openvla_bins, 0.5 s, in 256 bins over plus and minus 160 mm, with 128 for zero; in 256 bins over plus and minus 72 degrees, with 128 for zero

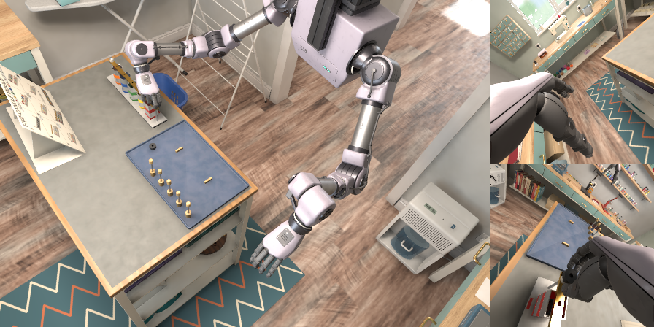R -387 -264 1556, -10 57 82, 49 74 -46, 30, tips 15 25 124, 23 70 125, 5 69 125, -11 40 66, -27 37 60. L 74 252 1055, -9 57 82, 80 -44 40, 96, tips 15 12 123, 26 -105 124, 5 -106 125, -16 -106 122, -40 -102 103. Base. Camera 1292, 9 -57 -82

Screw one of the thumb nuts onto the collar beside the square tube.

128 128 128 128 124 122 65 128 127 128 128 124 129 128 128 128 128 128 128 128 128 128 128 128 128 128 128 128 255 128 128 128 128 128 128 128 128 128 128 128 128 128 128 128 128 128 128
